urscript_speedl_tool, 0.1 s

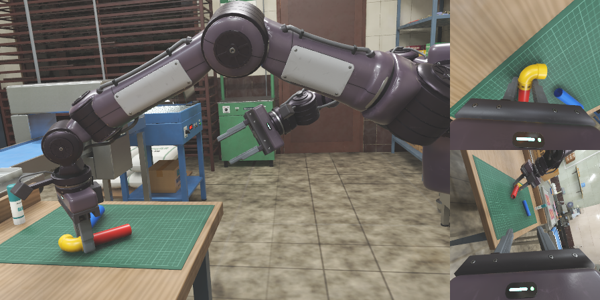R -4 193 852, -90 39 -18, -42 -87 25, 50. L -296 321 671, -2 99 13, -60 -12 79, 29. Camera 340, -1 22 97, 100 6 0

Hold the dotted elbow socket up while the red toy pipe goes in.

speedl(in_tool([0.000, 0.000, 0.000, 0.00, 0.00, 0.00]), a=5) # right
rq_move(139) # right
speedl(in_tool([0.000, 0.000, 0.000, 0.00, 0.00, 0.00]), a=5) # left
rq_move(139) # left
